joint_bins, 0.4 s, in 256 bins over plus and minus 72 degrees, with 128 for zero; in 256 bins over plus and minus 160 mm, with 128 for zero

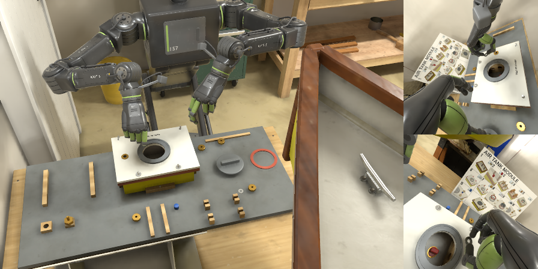R joints 72 57 -58 116 57 -89 56, 501 -253 188, 0 0 -100, 100 -9 0, 4, tips 18 33 106, 19 60 108, 6 44 67, -10 42 60, -22 40 55. L joints 101 22 -84 92 91 -63 15, 491 -45 252, 1 0 -100, -53 85 0, 78, tips 15 0 125, 24 -93 126, 7 -93 125, -10 -40 66, -21 -39 60. Torso joints 377. Base. Camera 1409 -335 1095, -68 21 -70, 29 96 1

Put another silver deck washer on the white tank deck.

128 128 128 128 127 128 128 0 128 128 128 128 128 128 128 128 128 128 128 128 128 128 128 128 128 128 127 128 128 128 207 128 128 128 128 128 128 128 128 128 128 128 128 128 128 128 128 111 145 111
